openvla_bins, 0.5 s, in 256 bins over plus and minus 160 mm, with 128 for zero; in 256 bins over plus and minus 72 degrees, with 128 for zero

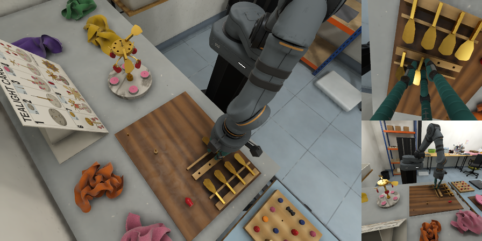R 127 112 694, -8 46 89, 14 89 -44, 28. Base. Camera 700, 8 -45 -89

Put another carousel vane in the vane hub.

128 128 128 128 128 128 16 128 128 128
